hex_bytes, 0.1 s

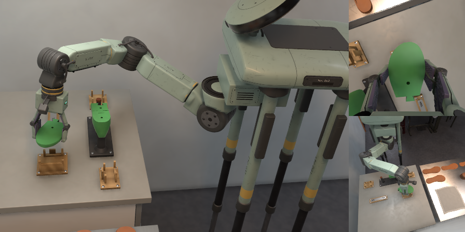R -298 950 1180, -7 99 -12, -99 -5 15, 75. Base. Camera 1072, 5 58 81, 100 -9 0

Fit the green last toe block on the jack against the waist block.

7C480C7BA7B080F8DF72E800800800
